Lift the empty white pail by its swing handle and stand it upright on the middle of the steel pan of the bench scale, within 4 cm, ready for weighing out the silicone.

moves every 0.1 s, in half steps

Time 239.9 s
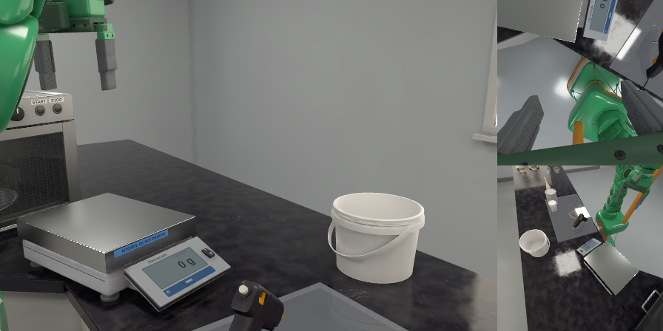C513 R433513440502600504597499475094e449450372

hold
R505502509503502499500
R514508523505506498500
R526516542510514498500
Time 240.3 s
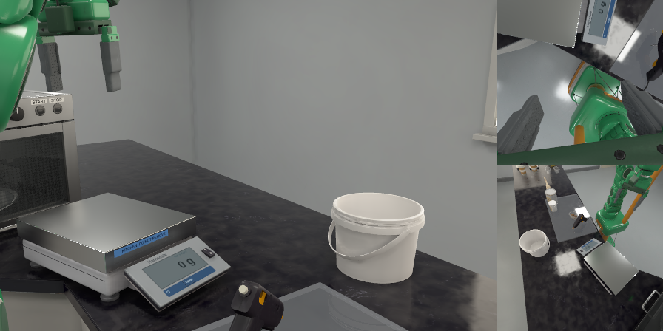C513 R435514443503600507596499472094e449451373

R535524559515518496500
R545532572520522494500
R554536582523526493500
R562542584524528491500
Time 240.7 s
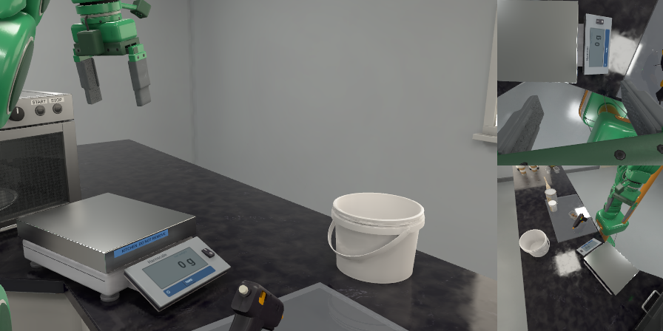C513 R446521459510598519589500455094e449453379

R566548579526530490500
R571550577526530490500
R573552573524528489500
R575556568524528489500
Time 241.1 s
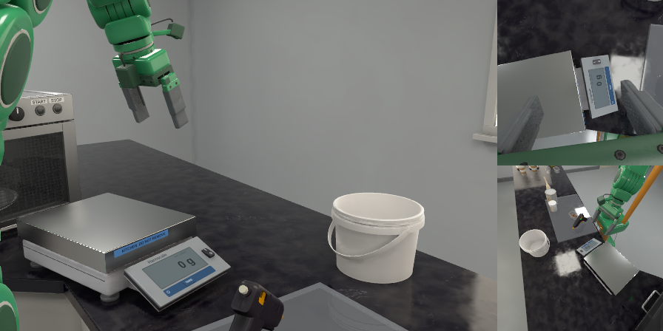C513 R461532476523592532578502437094e448458386

R578558560524528489500
R584558554524528489500
R584562547523528486500
R586564542523528486500
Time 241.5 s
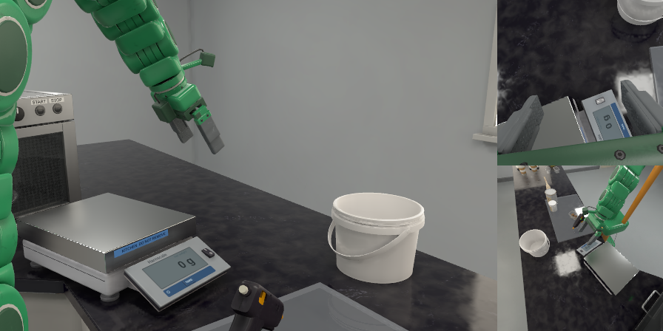C513 R478545487538583540563507423094e446464396

R588566534523528486500
R588568523523530486500
R589566517522530485500
R587568510522528484500
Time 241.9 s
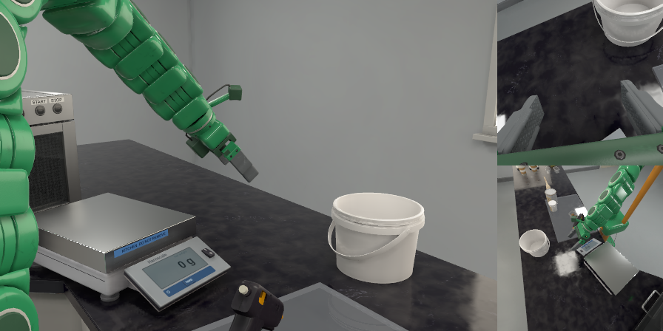C513 R497559493555572542547515413094e440475408

R589572502521528483500e459580565
R586572492521530483500e466588564
R583570486521530483500e467598562
R580574480520528485500e469610561
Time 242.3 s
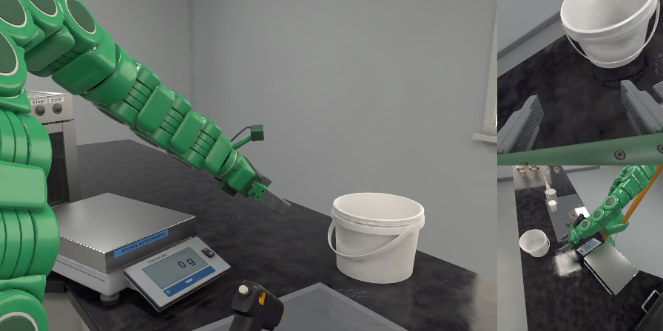C513 R515575492571559538530524408094e432493422

R580578480517526486500e482616557
R573574488512520488500e500608550
R563568501508510492500e517592542
R551556507504504495500e524570530
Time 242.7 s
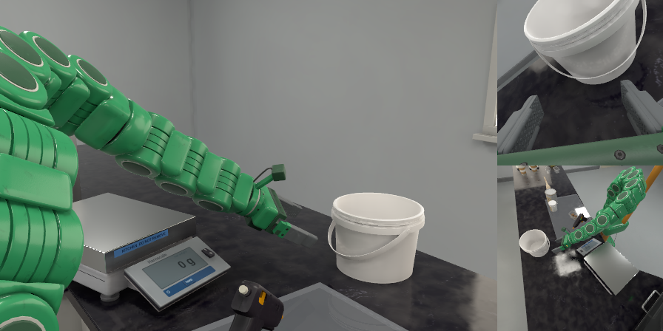C513 R529591491579551533521529407094e432515433

R536540507
R522522505
R510508502
hold
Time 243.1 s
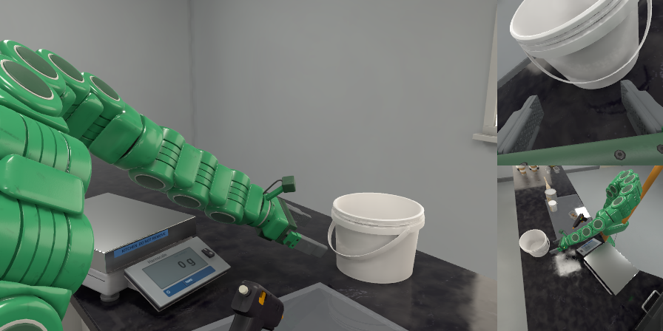C513 R533595492580550533521529407094e436522436

hold
R500500500
hold
R503506503
R510514507500502500500
R519524512
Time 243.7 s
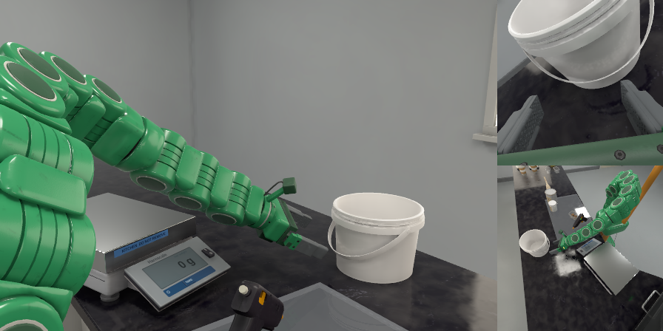C513 R534596492580550533520529407094e437523437

R523530517
R524530515
R525526513500500500500
R523520512
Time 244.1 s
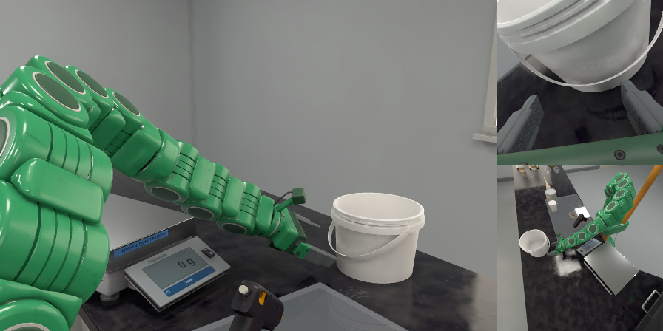C513 R540602495580550532519529406094e443528441

R519514511
R513508506
R507502503
R504496500
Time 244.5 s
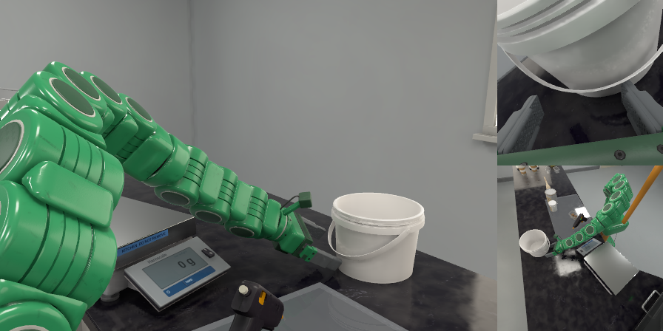C513 R543604497580550532519529406094e447530442

R501492498
R496488498
R493486497
R491480496504504502500
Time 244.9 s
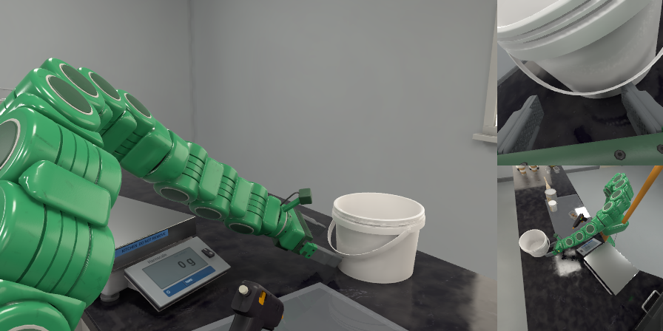C513 R542602497580550532519529406094e446528441

R489472495511508505500
R491462496518510508500
R492452494525514509500
R493440495528518510500
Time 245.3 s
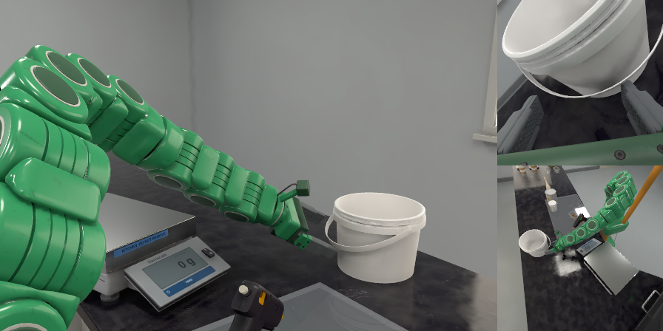C513 R540595496580550532510542410094e444522439

R498430495530520511500
R505426493530520511500
R511426494532520512500
R519426495530518511500
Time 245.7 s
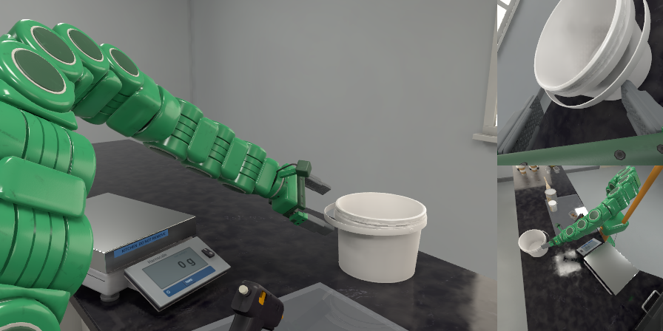C513 R541579494580550532493562422094e445509434

R530424496530518511482
R539432495530520511500
R548442495530520511472
R554454497530518511500
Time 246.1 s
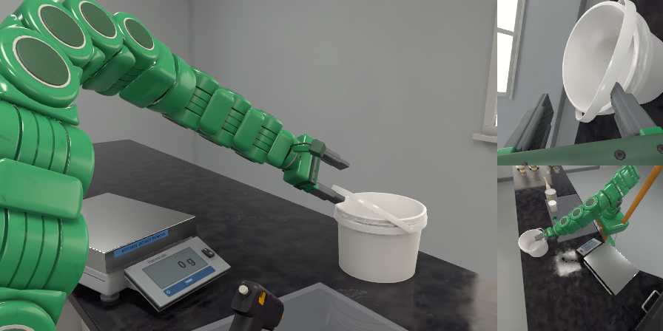C513 R549564493580550532477576439062e453499430

R556460501533518510478
R558468501534518508500
R557476503534518506480
R557486505533518505500
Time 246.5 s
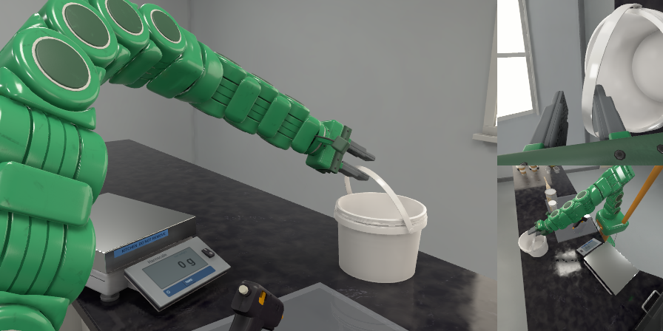C513 R562557494581548533464586463026e462498429

R552492510529516504490
R549498513523510503500
R549504513517506501500
R540506513509504500500
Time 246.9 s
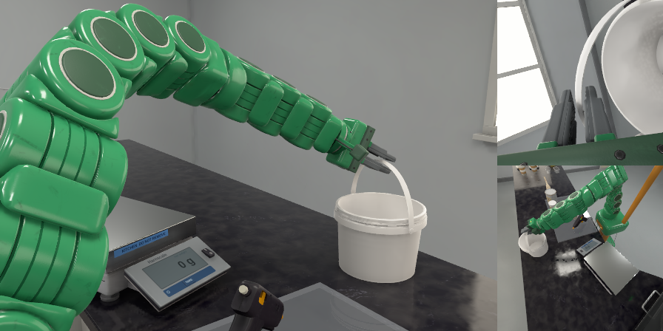C513 R573557496583545533459589482016e471502431

R531504514
R518500508
R508500501
hold
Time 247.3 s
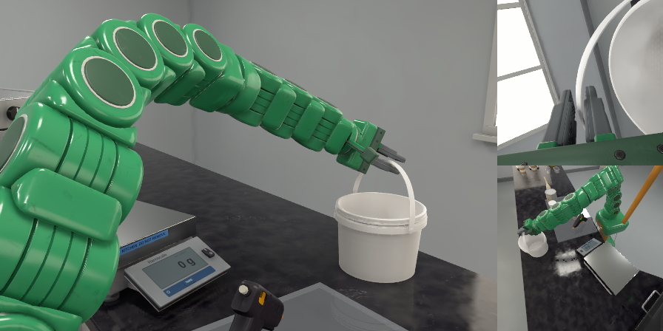C513 R577557498583544533459590484016e476504432

R501500498501500498484
hold
hold
hold
